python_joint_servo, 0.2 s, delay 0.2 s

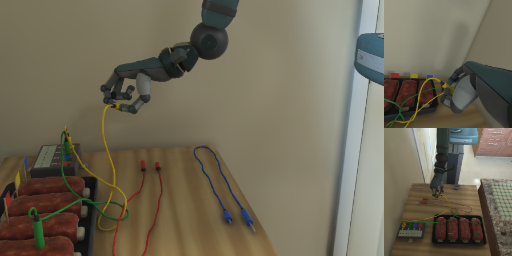R joints 9 44 119 -42 30, 645 -63 191, 45 23 -86, 80 -53 28, 0, tips 18 36 105, 19 57 107, 7 44 63. Torso joints 810. Base. Camera 583 795 444, -10 -94 -32, -99 11 0
arm.servo_j([0.158, 0.767, 2.083, -0.730, 0.524])
arm.gripper.move(0.000)
arm.move_thumb(0.018, 0.036, 0.105)
arm.move_index(0.019, 0.057, 0.107)
arm.move_middle(0.007, 0.044, 0.063)
torso.move(0.810)
base.move(0.000, 0.000, 0.000)

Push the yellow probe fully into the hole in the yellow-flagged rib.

arm.servo_j([0.061, 0.909, 1.899, -0.839, 0.818])
arm.move_thumb(0.021, 0.055, 0.093)
arm.move_index(0.023, 0.037, 0.093)
